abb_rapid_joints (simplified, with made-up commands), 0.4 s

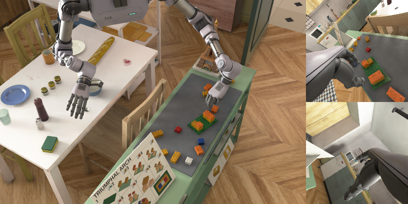R joints -17 17 137 152 53 -161, 454 -291 1193, 54 -45 -71, 79 -1 61, 96, tips 15 -12 123, 26 105 124, 5 106 125, -16 106 122, -40 102 103. L joints -9 43 91 78 -68 -74, 358 422 964, 0 0 -100, -41 91 0, 44, tips 15 -18 125, 23 -76 125, 5 -77 126, -11 -40 66, -27 -38 59. Torso joints 693. Base. Camera 1556 -209 2356, -67 16 -72, 26 97 -3
T_ROB_R: MoveAbsJ [-17.1,17.1,137.5,152.4,53.1,-160.7], v10, fine, tool0;
T_ROB_R: g_MoveTo 96.0;
T_ROB_R: Set_thumb [15.0,-12.0,123.1];
T_ROB_R: Set_index [25.9,105.4,124.4];
T_ROB_R: Set_middle [5.0,106.3,125.3];
T_ROB_R: Set_ring [-16.1,106.2,121.7];
T_ROB_R: Set_little [-39.7,102.0,103.2];
T_ROB_L: MoveAbsJ [-9.1,42.7,91.3,78.2,-68.4,-74.3], v10, fine, tool0;
T_ROB_L: g_MoveTo 43.9;
T_ROB_L: Set_thumb [15.2,-17.6,124.6];
T_ROB_L: Set_index [23.1,-76.3,125.2];
T_ROB_L: Set_middle [5.0,-76.6,125.7];
T_ROB_L: Set_ring [-11.3,-40.3,66.0];
T_ROB_L: Set_little [-27.1,-37.9,59.0];
Set_torso [693.4];
Set_base [0.0,0.0,0.0];

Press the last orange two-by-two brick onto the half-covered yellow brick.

T_ROB_R: MoveAbsJ [-17.0,17.7,137.5,152.6,53.3,-160.3], v80, fine, tool0;
T_ROB_L: MoveAbsJ [-9.0,42.3,91.3,77.9,-68.5,-74.3], v80, fine, tool0;
T_ROB_L: Set_thumb [15.1,-17.0,124.9];
T_ROB_L: Set_index [23.2,-76.2,125.8];
T_ROB_L: Set_ring [-11.5,-40.4,65.7];
T_ROB_L: Set_little [-27.4,-37.8,59.1];
Set_base [7.9,-27.8,-0.2];
